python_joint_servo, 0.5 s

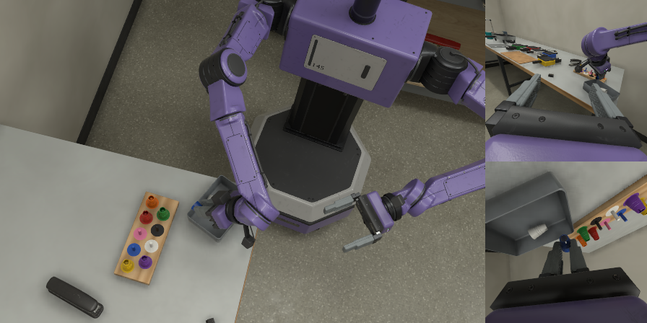R joints 109 7 51 62 -37 -128 -157, 595 -204 87, -5 -68 -74, 92 -32 23, 18. L joints 106 71 60 124 113 -14 -22, 550 126 175, 68 -73 -7, -73 -68 -5, 94. Torso joints 645. Camera 1102 -16 1530, -42 -9 -90, -35 93 7
right.servo_j([1.906, 0.120, 0.891, 1.078, -0.647, -2.228, -2.737])
right.gripper.move(0.018)
left.servo_j([1.848, 1.247, 1.053, 2.164, 1.966, -0.238, -0.380])
left.gripper.move(0.094)
torso.move(0.645)

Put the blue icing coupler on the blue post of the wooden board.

right.servo_j([2.033, 0.290, 0.856, 1.123, -0.814, -1.824, -2.255])
right.gripper.move(0.013)
left.servo_j([1.852, 1.248, 1.052, 2.165, 1.972, -0.235, -0.385])
torso.move(0.644)
